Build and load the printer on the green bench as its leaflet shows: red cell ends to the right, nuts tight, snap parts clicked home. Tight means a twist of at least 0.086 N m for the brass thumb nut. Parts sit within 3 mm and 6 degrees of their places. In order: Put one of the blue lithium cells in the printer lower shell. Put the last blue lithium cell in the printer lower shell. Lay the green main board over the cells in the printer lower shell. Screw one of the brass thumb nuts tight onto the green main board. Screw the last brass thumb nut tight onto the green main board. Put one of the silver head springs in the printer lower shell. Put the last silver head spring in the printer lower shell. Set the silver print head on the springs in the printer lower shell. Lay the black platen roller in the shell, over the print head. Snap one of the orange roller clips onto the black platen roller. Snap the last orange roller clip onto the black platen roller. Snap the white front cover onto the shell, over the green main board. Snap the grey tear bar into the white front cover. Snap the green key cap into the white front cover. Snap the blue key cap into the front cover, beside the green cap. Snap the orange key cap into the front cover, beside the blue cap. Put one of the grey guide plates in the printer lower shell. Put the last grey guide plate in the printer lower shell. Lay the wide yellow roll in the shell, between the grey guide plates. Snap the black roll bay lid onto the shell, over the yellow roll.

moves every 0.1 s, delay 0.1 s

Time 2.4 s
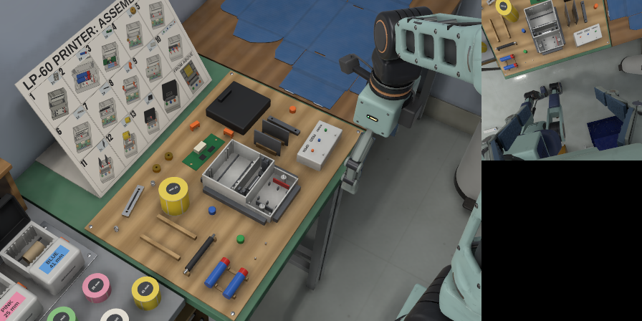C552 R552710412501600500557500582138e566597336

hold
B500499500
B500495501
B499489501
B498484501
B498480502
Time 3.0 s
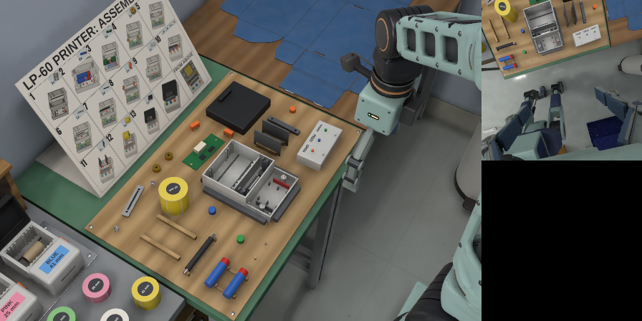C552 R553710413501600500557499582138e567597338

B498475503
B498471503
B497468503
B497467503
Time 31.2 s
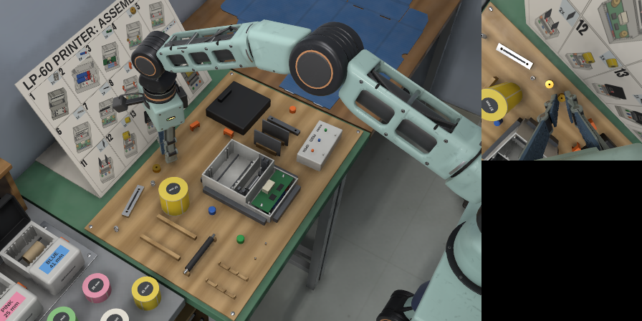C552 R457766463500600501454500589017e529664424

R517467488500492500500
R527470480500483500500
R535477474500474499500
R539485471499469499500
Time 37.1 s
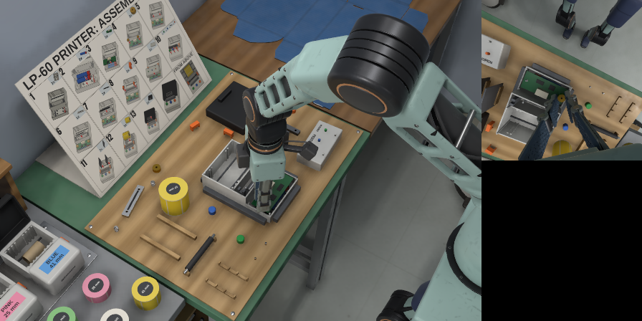C552 R507761427500600500514500401019e535624377

hold
R500500500500498500500
R500501500500480500500
R500502499500457500500
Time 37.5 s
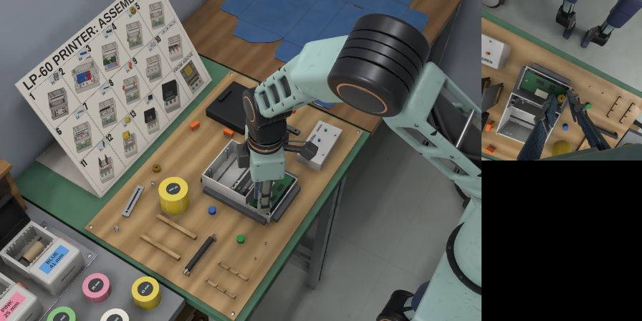C552 R507761427500600500515500401026e535623378

R500501500500445500500
R500500500500443501500
R500499500500443501500
R500499500500442500500
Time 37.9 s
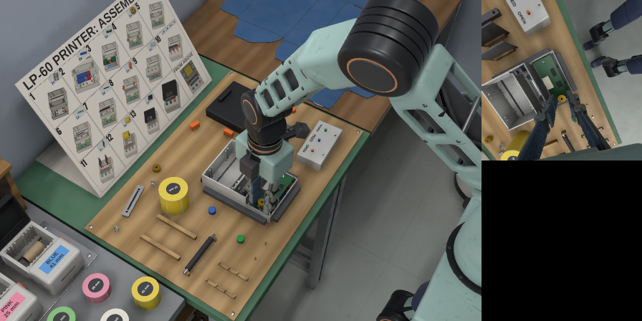C552 R507762427500600500579500439026e539621385

R500500500500442500500
R500500500500442500500
R500500500500443501500
R500500500500442501500
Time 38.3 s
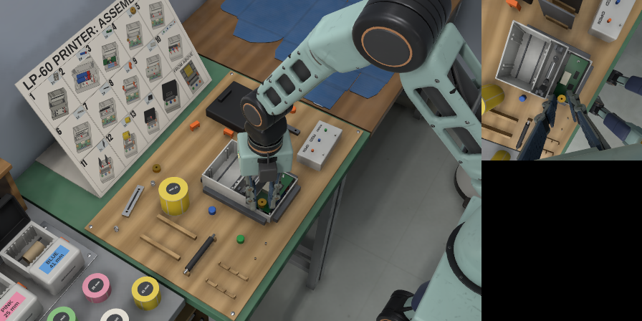C552 R507762427501600500597499523026e543619392

R500500501500442500500
R500500501500442500500
R500500500500442500500
R500500500500442500500
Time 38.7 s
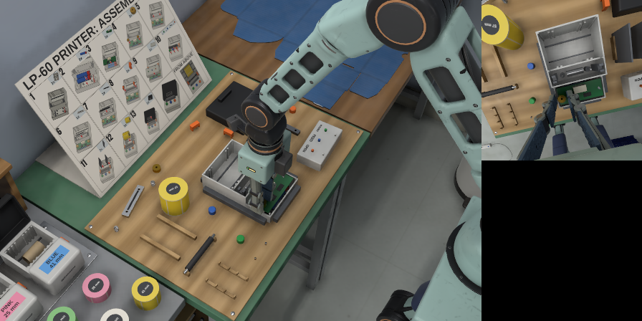C552 R507762427500600500543500590026e548618400

R500500500500442500500
R500500500500442500500
R500500500500443500500
R500500500500442500500
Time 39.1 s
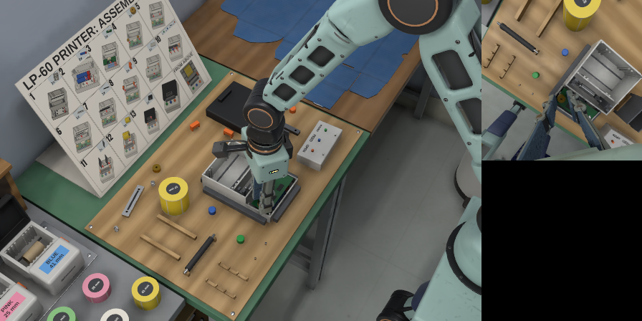C552 R507762427500600501457500590026e553619408

R500500500500443500500
R500500500500442500500
R501500500500443500500
R500500500500443500486
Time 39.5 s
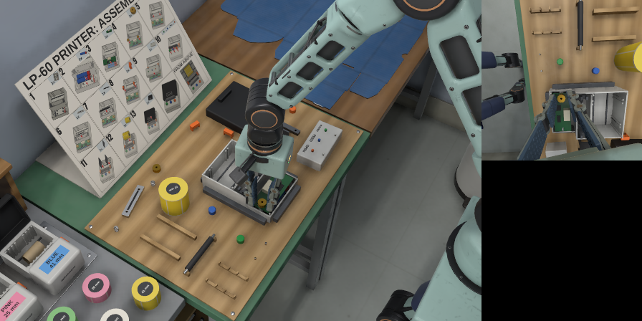C552 R507762427501600501403501524026e557620416

R500500500500462500500
R500501500500486500500
hold
R500501500499502500500
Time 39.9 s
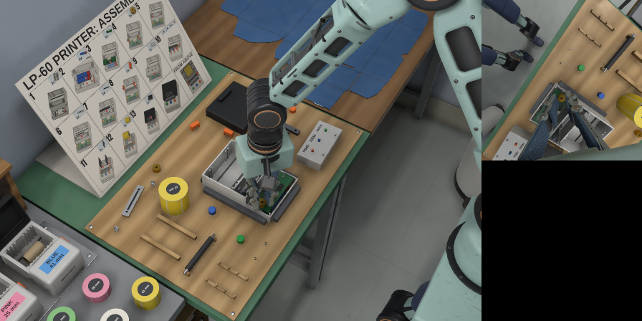C552 R508762427501600501405501468017e561622421

R500501500499520500500
R500501499500544500500
R500501499500556500500
R500501499500558500500
